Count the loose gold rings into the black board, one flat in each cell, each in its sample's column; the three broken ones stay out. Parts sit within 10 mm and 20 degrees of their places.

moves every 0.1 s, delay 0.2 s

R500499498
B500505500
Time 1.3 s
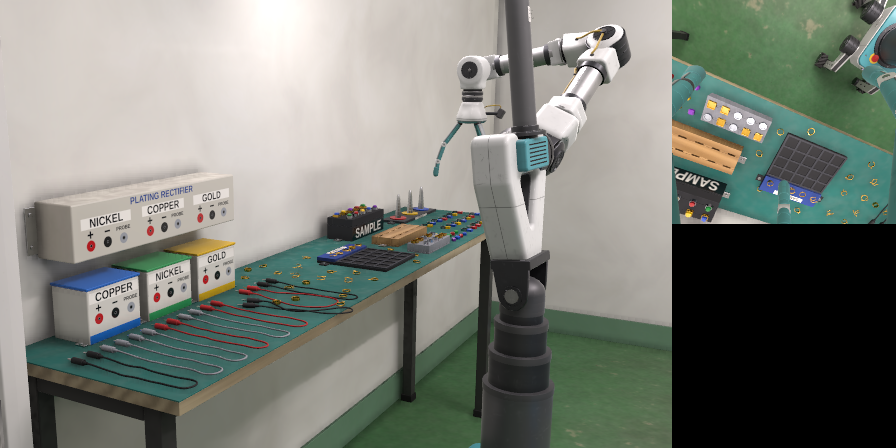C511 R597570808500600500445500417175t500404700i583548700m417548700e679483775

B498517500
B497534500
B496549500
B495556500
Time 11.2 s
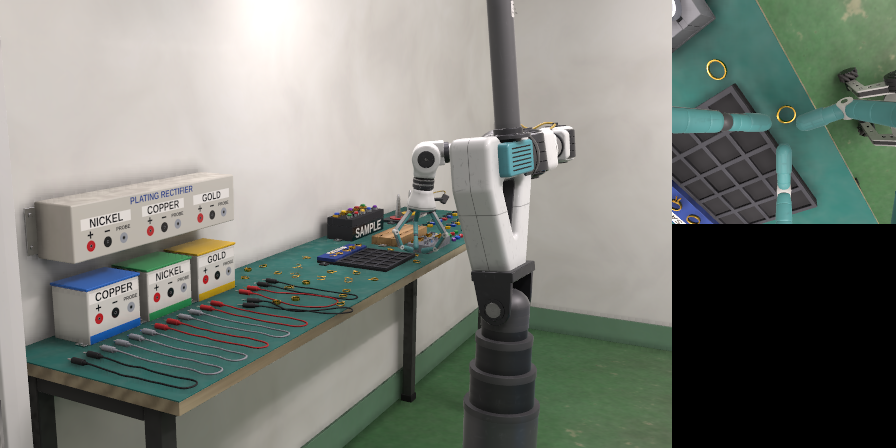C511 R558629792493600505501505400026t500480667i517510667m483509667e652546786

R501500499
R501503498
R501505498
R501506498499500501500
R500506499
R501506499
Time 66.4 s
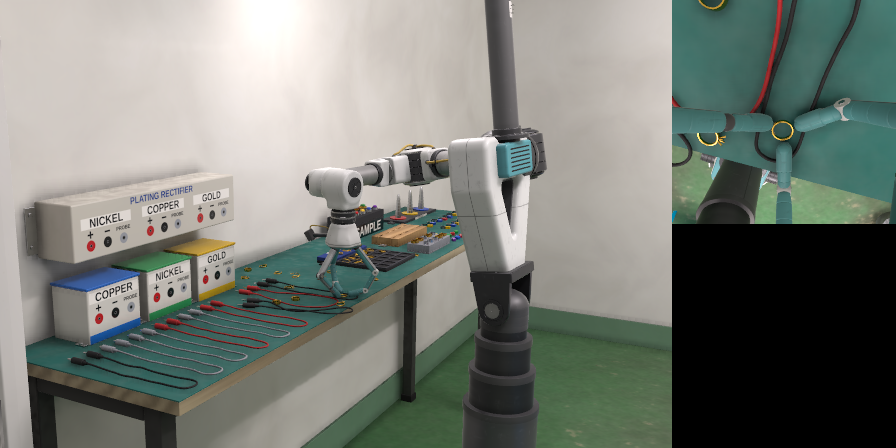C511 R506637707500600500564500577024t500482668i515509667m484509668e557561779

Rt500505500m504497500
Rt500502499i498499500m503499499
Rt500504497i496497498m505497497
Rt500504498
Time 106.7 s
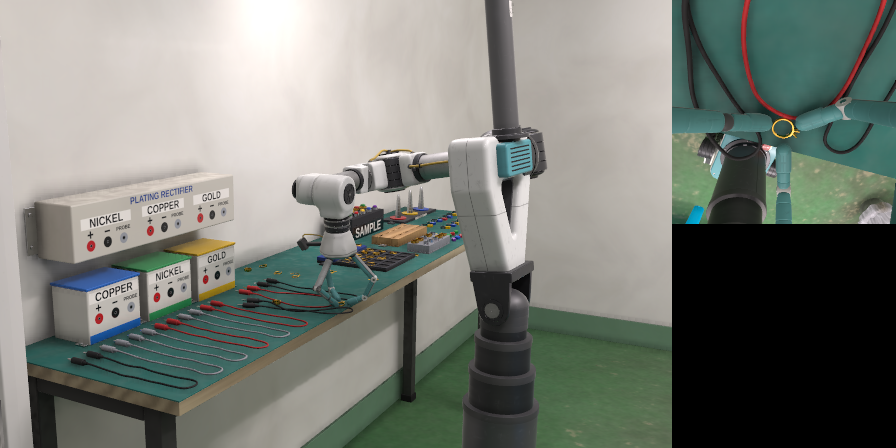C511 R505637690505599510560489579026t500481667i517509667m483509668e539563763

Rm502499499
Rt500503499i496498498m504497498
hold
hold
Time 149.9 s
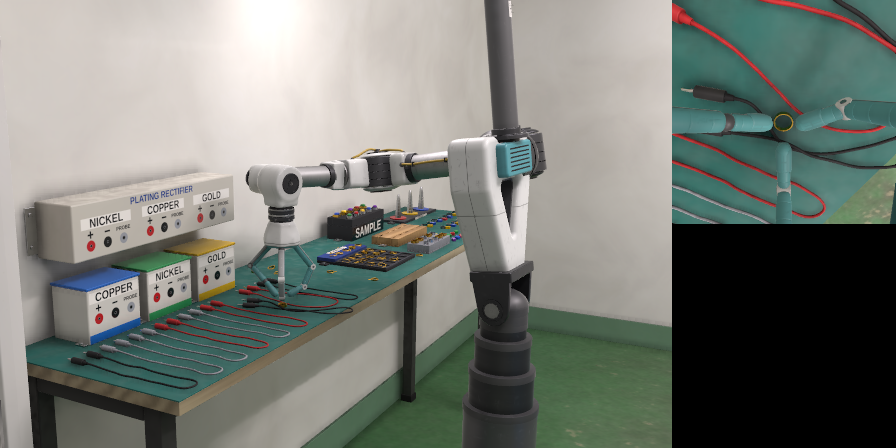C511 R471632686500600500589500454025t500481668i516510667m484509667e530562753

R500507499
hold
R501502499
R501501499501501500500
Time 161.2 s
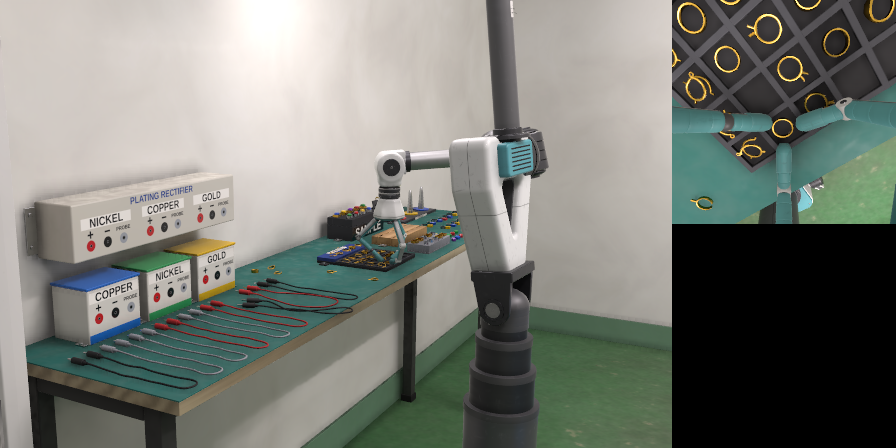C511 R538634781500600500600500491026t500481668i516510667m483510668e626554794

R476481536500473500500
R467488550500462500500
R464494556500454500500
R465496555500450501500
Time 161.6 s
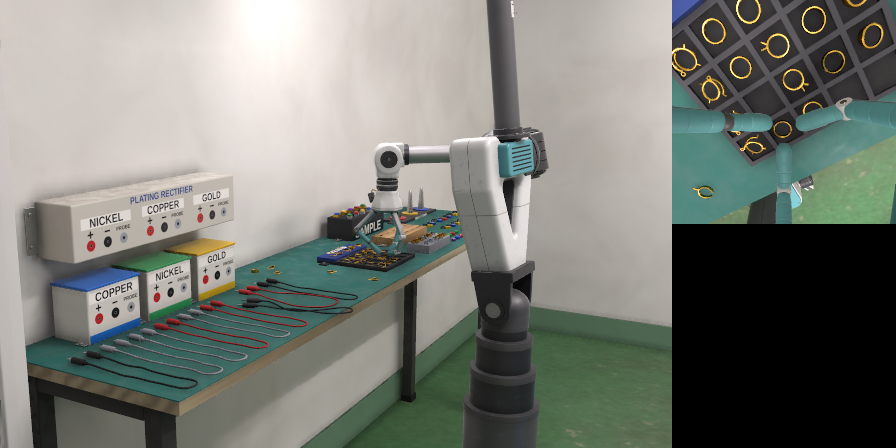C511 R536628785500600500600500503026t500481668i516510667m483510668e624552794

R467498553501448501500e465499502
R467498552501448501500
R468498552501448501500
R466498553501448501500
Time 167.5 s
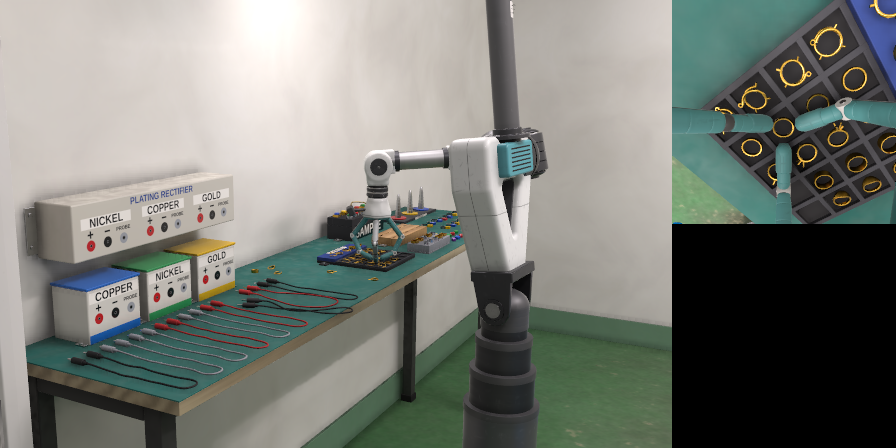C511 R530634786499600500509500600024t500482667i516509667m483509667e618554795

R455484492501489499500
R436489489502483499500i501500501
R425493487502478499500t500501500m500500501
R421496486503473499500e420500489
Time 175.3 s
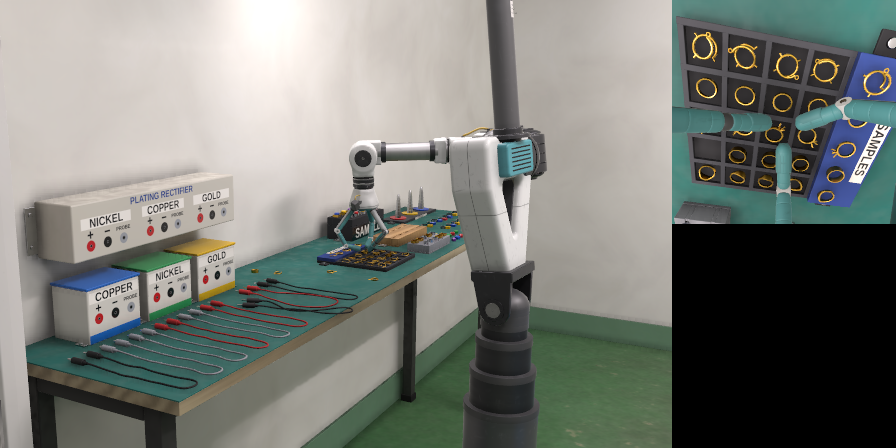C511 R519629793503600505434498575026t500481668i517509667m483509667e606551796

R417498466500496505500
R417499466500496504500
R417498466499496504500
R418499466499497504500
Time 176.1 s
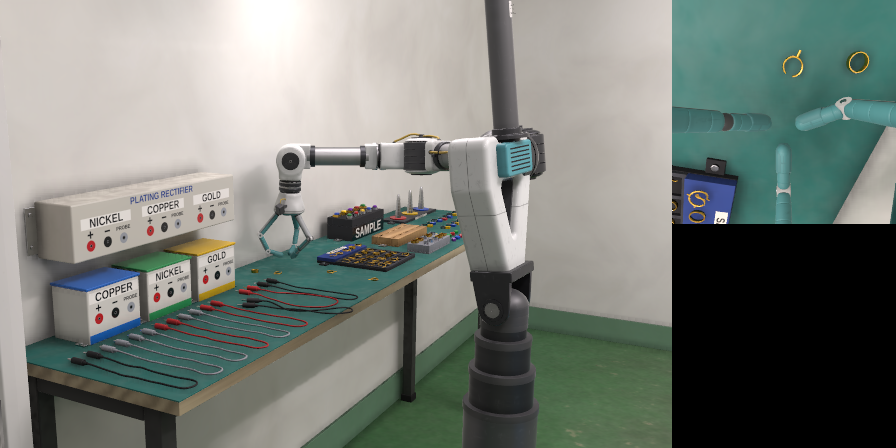C511 R465629772495600502428495569026t500481668i517509667m483509667e557554780

R468499486500499502500
R481499491
hold
hold
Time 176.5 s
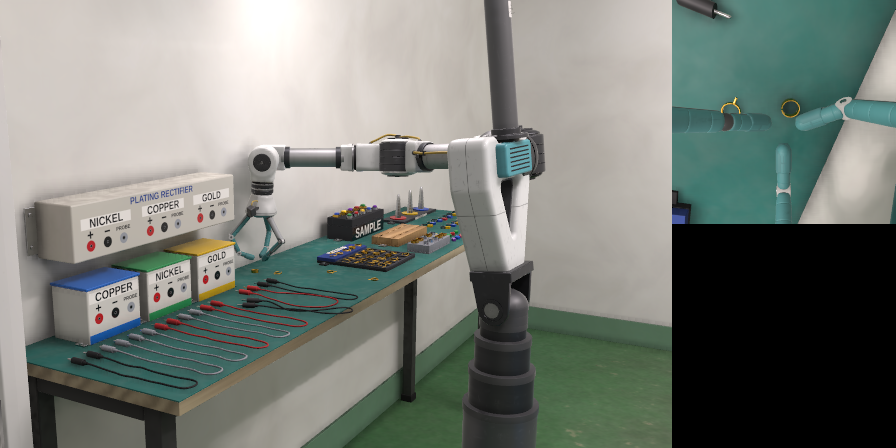C511 R448629766493600502427494568026t500481668i517509667m483509667e543554769

hold
hold
R501505499
R501511499
R501515499
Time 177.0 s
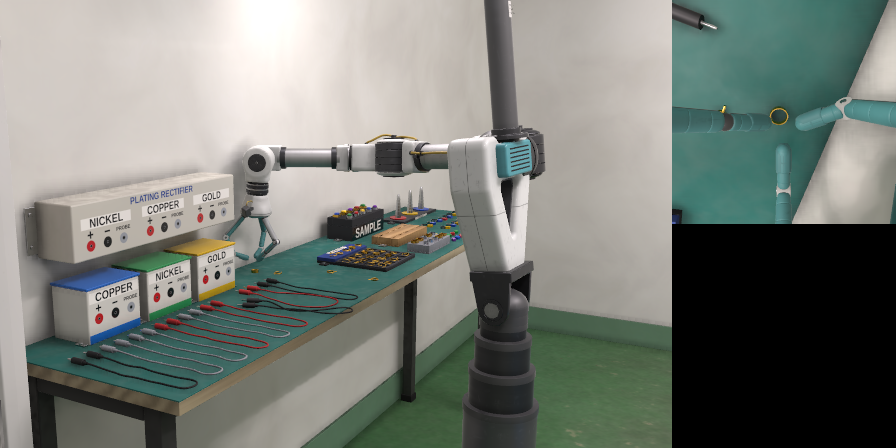C511 R446629765493600502427493568026t500481668i517509667m483509667e541554767

R500516498
R500513498
R501510498
R501506499
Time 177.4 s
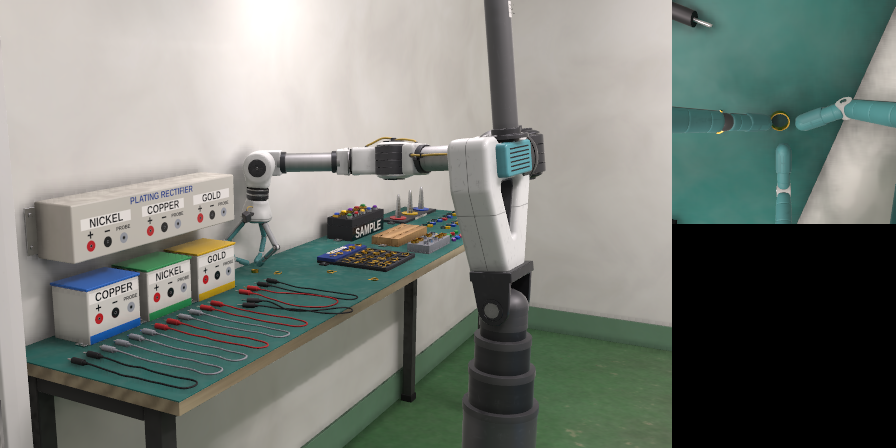C511 R446632765493600502427493568026t500481668i517509667m483509667e541556767

R501504499
hold
hold
hold
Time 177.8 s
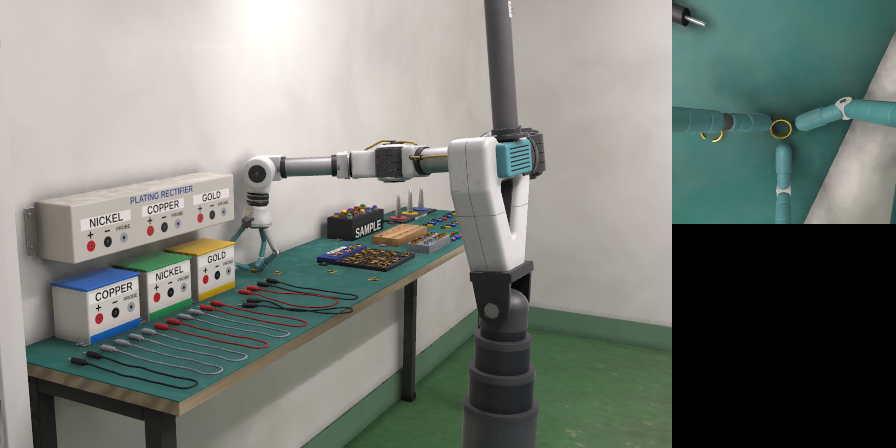C511 R446636765493600502427493568026t500481668i517509667m483509667e541557766

Rt500505500i496498500m504498500
hold
Rt500505500i496498500m504498500
Rt500501499
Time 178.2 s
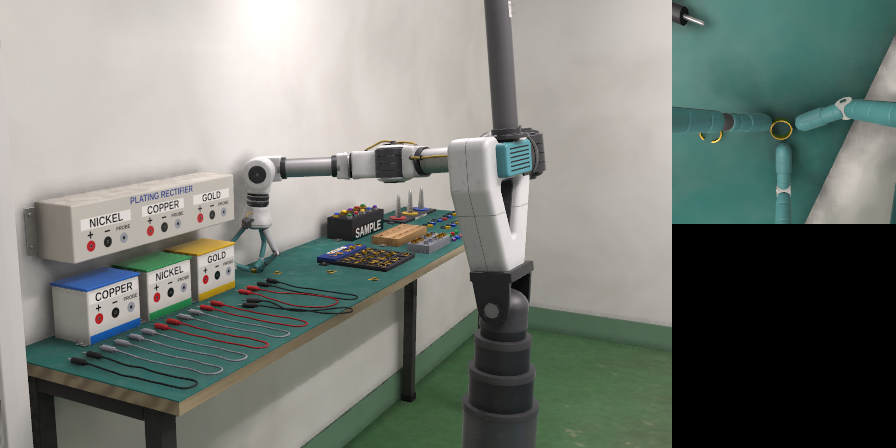C511 R446636765493600502427493568024t500482668i516509667m484509667e541557766

Rt500503498i496498498m504498498
hold
Ri496498498
hold
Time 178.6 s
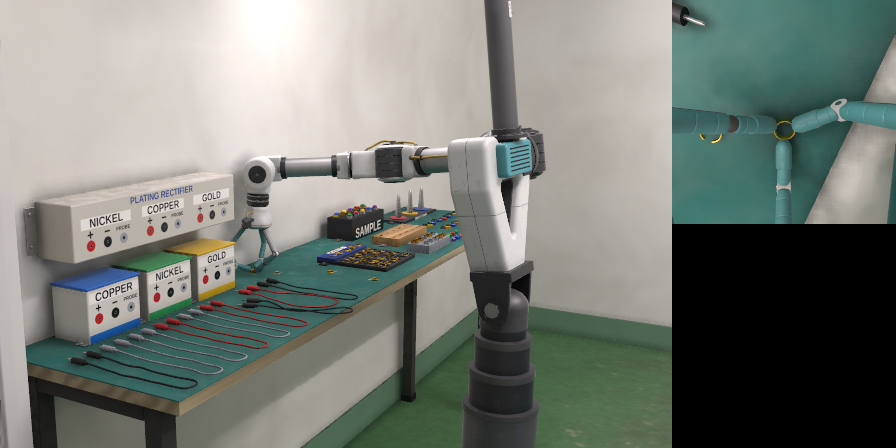C511 R446636765493600502427493568017t500486667i513507667m487507667e541557766

hold
hold
R501493499
R504487500
R516480504
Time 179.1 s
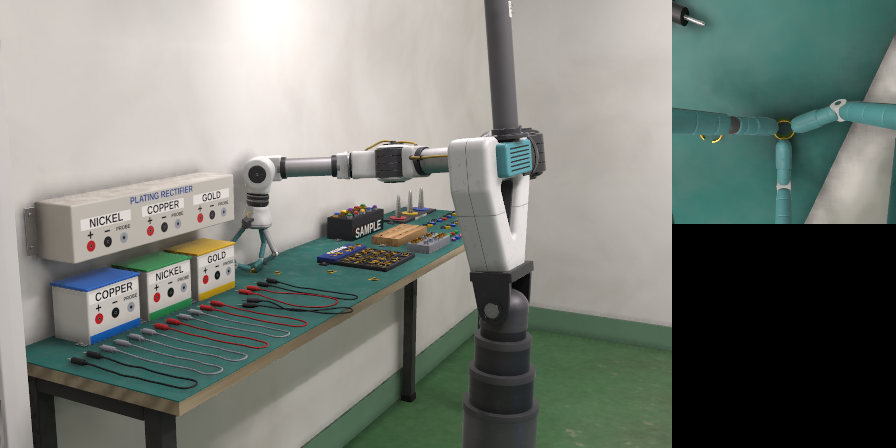C511 R446636765493600502427493568015t500487666i513507667m487507667e541557766

R531478509
R549481515
R564487520500500499500
R574493522499500498500
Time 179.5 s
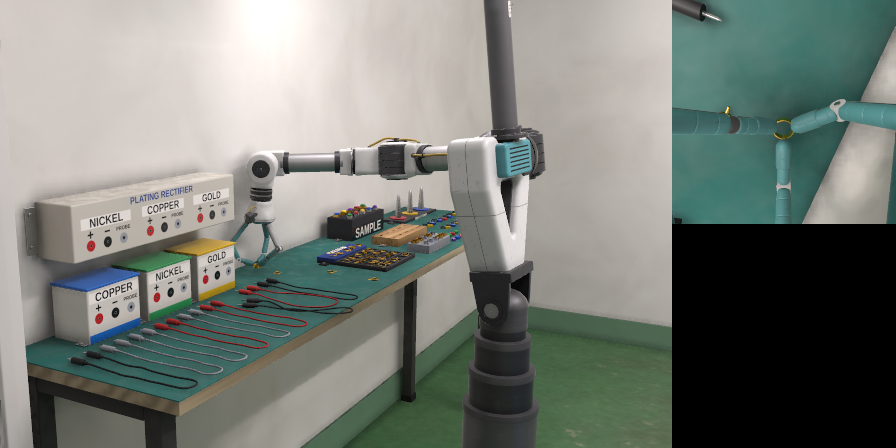C511 R449632766493600502427493568015t500487666i513507667m487507667e544555770

R579496524
R581498524499500497500
R581498524499500497500e573497529
R581499524499500497500e573496524
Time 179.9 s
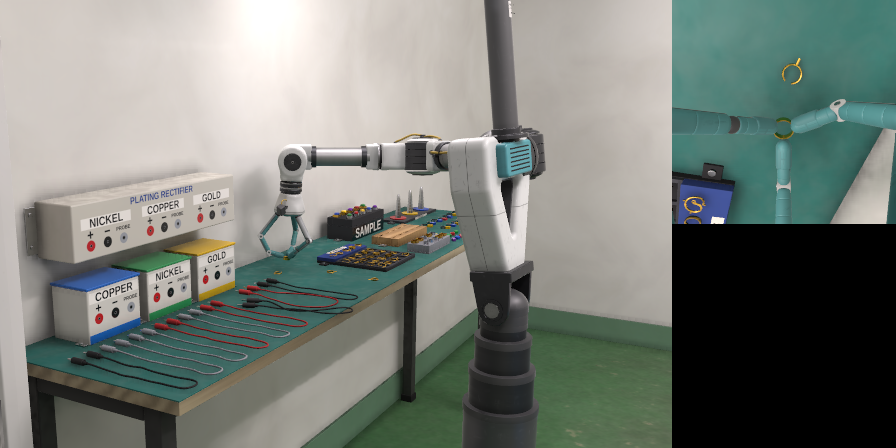C511 R471629773493600502427493568015t500487666i513507667m487507667e564555784

R581499524499500497500e574495519
R581499524499500497500
R580499524499500497500
R580500525499500497500
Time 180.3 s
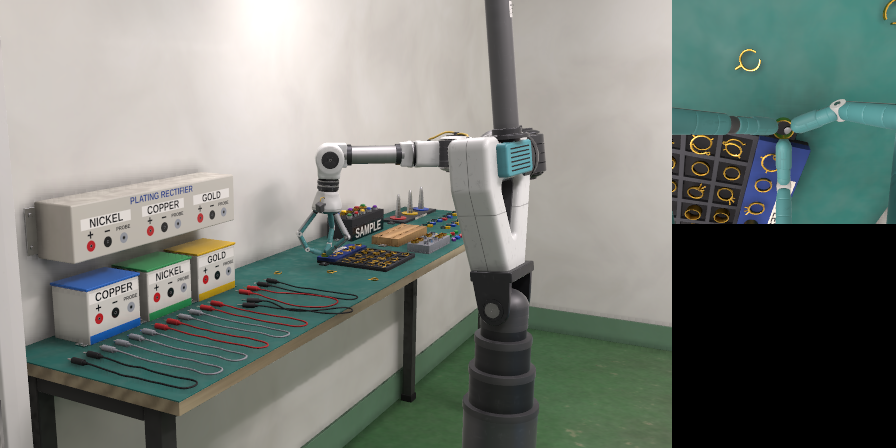C511 R493629780495600502427495568015t500487666i513507667m487507667e588553793

R580500524
R576500523499500498500
R570502521499500498500t500503499i497498499m503498499
R559506517
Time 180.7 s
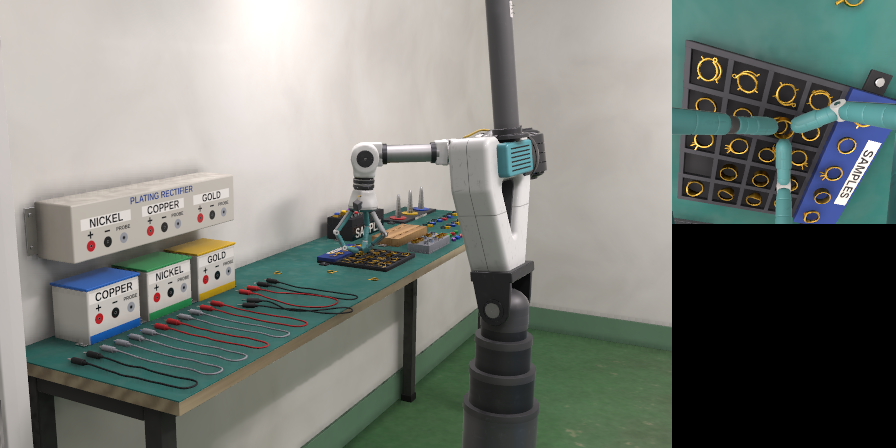C511 R523629790498600501427498568015t500487666i513507667m487507667e613552795

R547510514
R530512508
R516512504t500502499i498499499m502498499
R505509500t500501500i499500500m501499500
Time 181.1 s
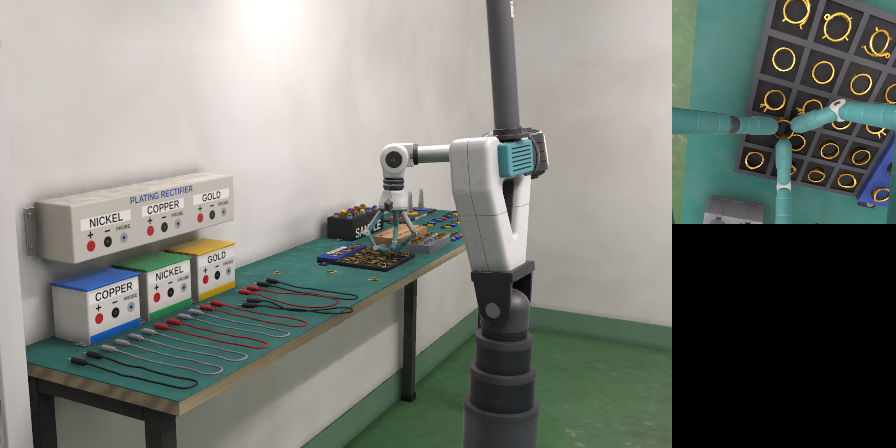C511 R541630796499600500427499568015t500487667i513507667m488507667e633550793

R501504499t500499500i501500500m499500500
R500501499t500498500i501501500m499501500
Rt500497500i502501500m498502500
Rt500497500i503501500m497502500
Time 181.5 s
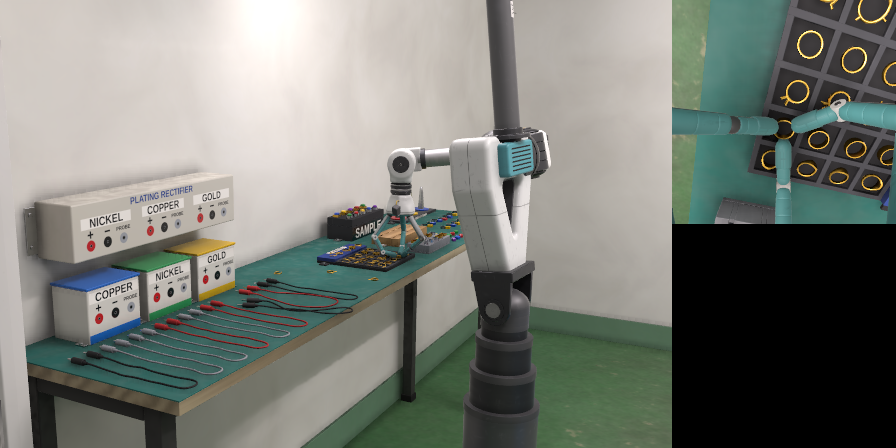C511 R547634797499600500427500568015t500487666i513507668m487507668e636551792

Rt500496500i504502500m496502500
hold
Rt500499500
Rm498501501
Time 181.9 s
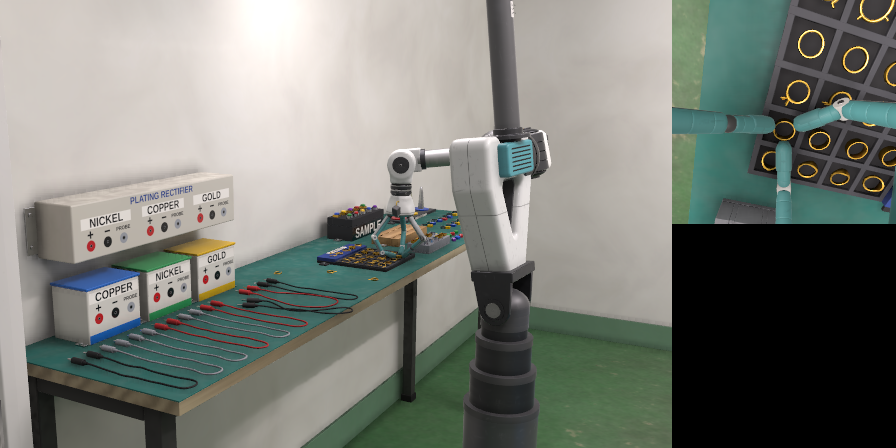C511 R547634797499600500427500568022t500483666i516509667m485508667e636551792

Rt500500501m498501501
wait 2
R500489499m499501501
R500478498t500499500i499500500
R500458497m501500500
R499442495t500496500i502501500m499501500
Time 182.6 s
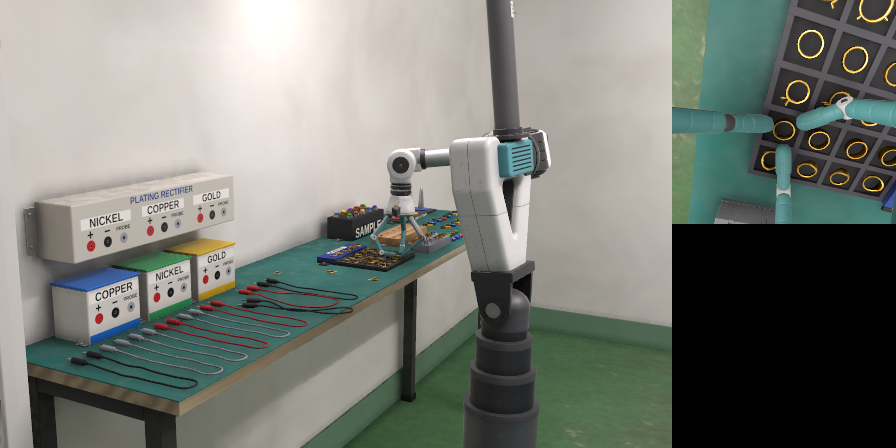C511 R547634797499600500427500568026t500482667i517510667m482510667e636551792

R496429488500503500500t500491501i507504501m494504500e495484502
R493425478500505499500
R487431462500508499500t500495500i505503500
R482442447500510499500
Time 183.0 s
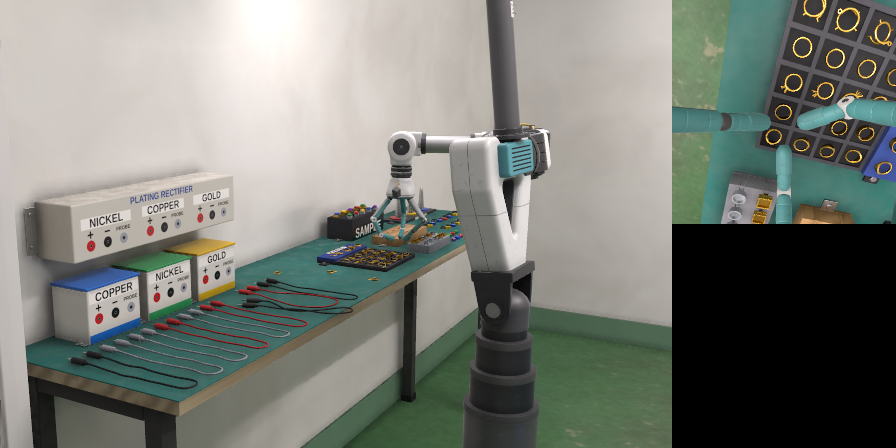C511 R547619796499600500427499568033t500477667i519511667m480511668e636548792

R478461434500513500500t500499500
R474478426500514500500
R474491423500514500500
R474496425500512500500
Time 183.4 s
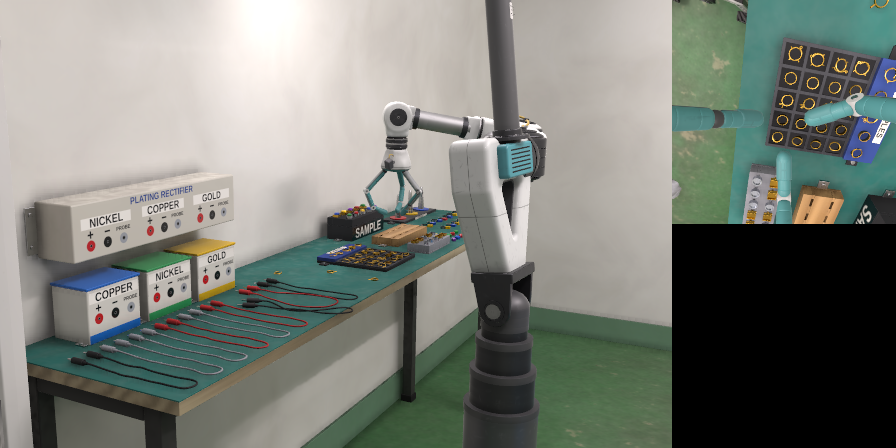C511 R541599783499600500434499575043t500472667i524514668m476514668e628543794

R477498433499510500500
R481499442499508500500e457497500
R485499455499506500500
R489499467
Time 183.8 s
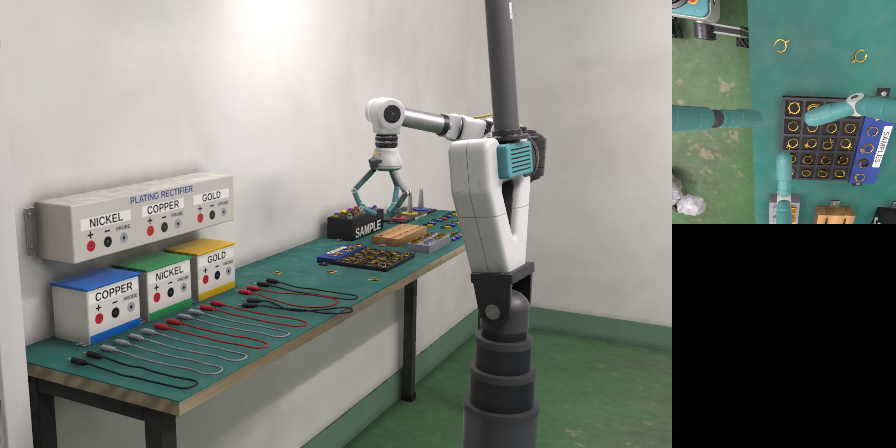C511 R533597759499600501445499584043t500472668i524514668m476514668e611542796

R494499480
hold
hold
hold
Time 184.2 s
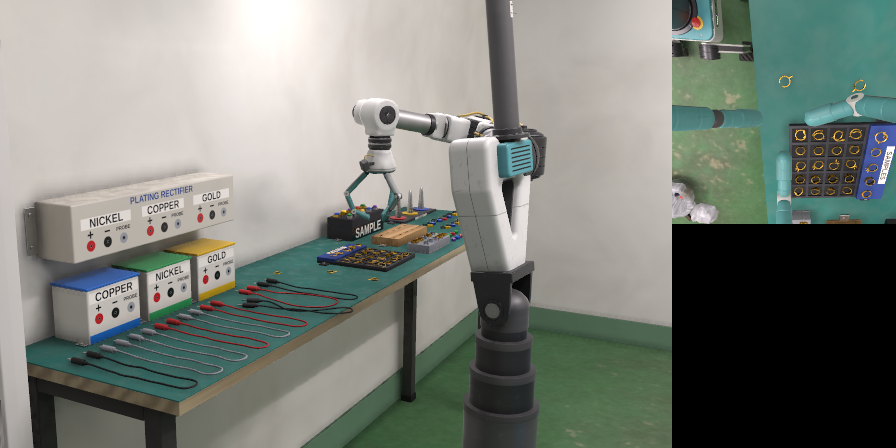C511 R529597747500600501450499587043t500472668i524514668m476514668e601541795

hold
hold
hold
hold
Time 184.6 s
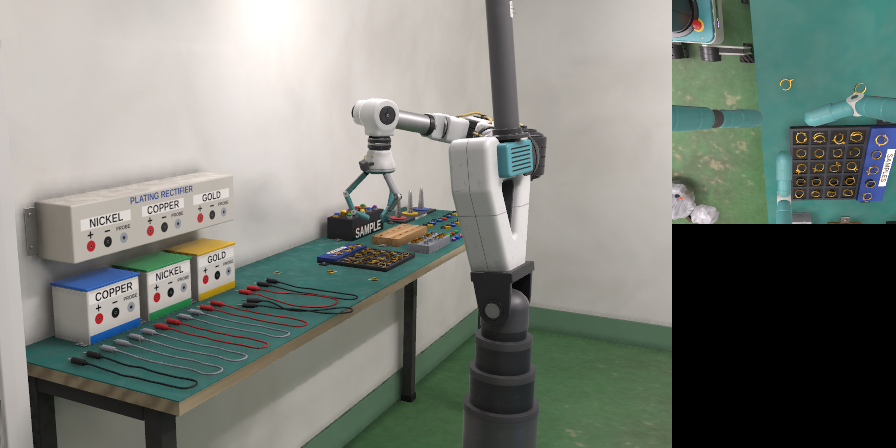C511 R529597746500600500450500587043t500472668i524514668m476514668e601541795

hold
hold
hold
hold
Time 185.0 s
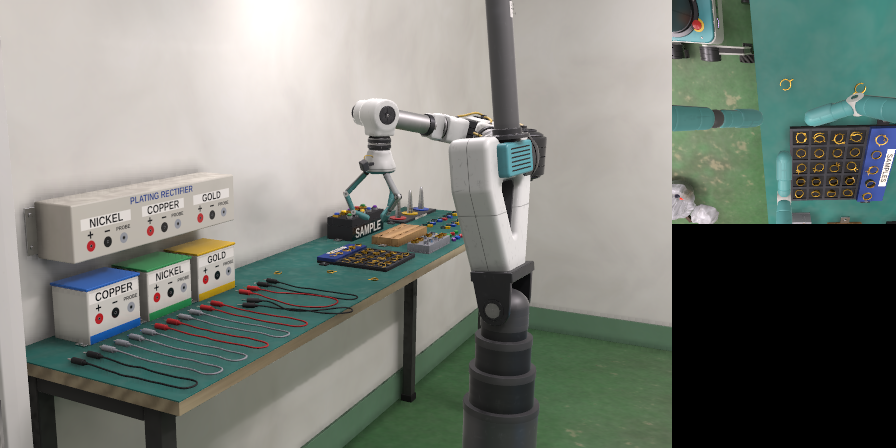C511 R529597747500600500450500587043t500472668i524514668m476514668e601541795

done
